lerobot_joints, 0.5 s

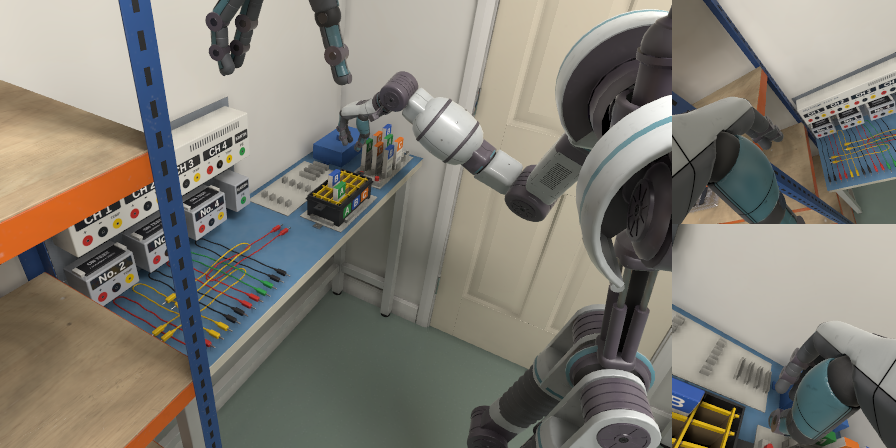R joints 11 33 22 108 17 -76 12, 583 -632 967, 9 -16 -98, 90 -42 15, 22, tips 22 37 153, 29 79 155, 6 80 155. L joints 4 144 33 127 113 -52 63, 495 152 1451, 0 0 -100, -100 0 0, 119, tips 21 14 152, 30 -130 154, 6 -130 154. Torso joints 560. Base. Camera 273 730 1651, 20 -79 -58, -96 -28 4
{"right_j1.pos": 10.7, "right_j2.pos": 33.3, "right_j3.pos": 22.3, "right_j4.pos": 108.0, "right_j5.pos": 17.4, "right_j6.pos": -76.0, "right_j7.pos": 12.3, "right_grip.pos": 19, "right_thumb_x.pos": 21.6, "right_thumb_y.pos": 36.5, "right_thumb_z.pos": 153.5, "right_index_x.pos": 29.5, "right_index_y.pos": 79.2, "right_index_z.pos": 155.0, "right_middle_x.pos": 6.0, "right_middle_y.pos": 79.6, "right_middle_z.pos": 154.6, "left_j1.pos": 4.4, "left_j2.pos": 143.9, "left_j3.pos": 33.0, "left_j4.pos": 126.7, "left_j5.pos": 112.5, "left_j6.pos": -52.1, "left_j7.pos": 63.2, "left_grip.pos": 100, "left_thumb_x.pos": 21.4, "left_thumb_y.pos": 13.5, "left_thumb_z.pos": 151.9, "left_index_x.pos": 29.9, "left_index_y.pos": -129.6, "left_index_z.pos": 153.6, "left_middle_x.pos": 5.8, "left_middle_y.pos": -130.1, "left_middle_z.pos": 154.5, "t1.pos": 560.2, "forward.pos": 0.0, "left.pos": 0.0, "turn_left.pos": 0.0}

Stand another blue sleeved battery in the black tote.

{"right_j1.pos": 7.0, "right_j2.pos": 41.6, "right_j3.pos": 28.8, "right_j4.pos": 97.7, "right_j5.pos": 34.7, "right_j6.pos": -67.5, "right_j7.pos": -4.3, "right_grip.pos": 19, "right_thumb_x.pos": 21.4, "right_thumb_y.pos": 36.3, "right_thumb_z.pos": 153.1, "right_index_x.pos": 29.5, "right_index_y.pos": 78.4, "right_index_z.pos": 154.5, "right_middle_x.pos": 6.0, "right_middle_y.pos": 79.7, "right_middle_z.pos": 154.6, "left_j1.pos": 4.4, "left_j2.pos": 144.0, "left_j3.pos": 33.0, "left_j4.pos": 126.7, "left_j5.pos": 112.5, "left_j6.pos": -52.1, "left_j7.pos": 63.2, "left_grip.pos": 100, "left_thumb_x.pos": 21.4, "left_thumb_y.pos": 13.5, "left_thumb_z.pos": 151.9, "left_index_x.pos": 30.0, "left_index_y.pos": -129.5, "left_index_z.pos": 153.6, "left_middle_x.pos": 5.8, "left_middle_y.pos": -130.1, "left_middle_z.pos": 154.5, "t1.pos": 560.2, "forward.pos": 0.2, "left.pos": 0.0, "turn_left.pos": 0.0}
